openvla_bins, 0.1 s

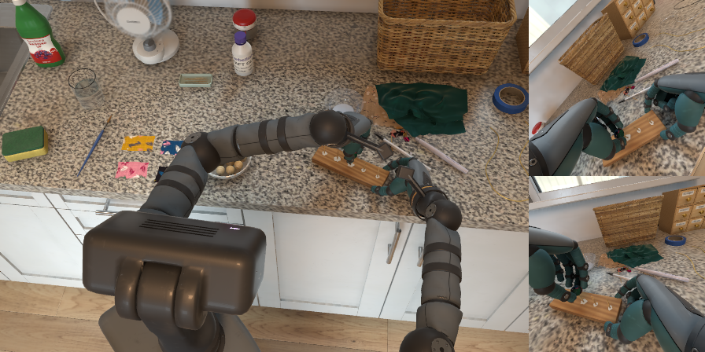R 253 6 1174, -56 10 82, 52 -73 44, 28, tips 15 17 124, 16 76 126, 6 45 63, -10 43 56, -22 41 51. L 188 -48 1157, 6 55 84, -51 74 -45, 15, tips 15 -32 124, 21 -62 126, 4 -63 125, -12 -57 122, -28 -58 109. Camera 1015, -6 -55 -84

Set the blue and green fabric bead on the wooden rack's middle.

128 128 128 128 128 128 36 128 128 128 128 128 128 128 128 128 128 128 128 128 128 128 128 130 131 128 128 128 1 128 128 128 128 128 128 128 128 128 128 128 128 128 128 128
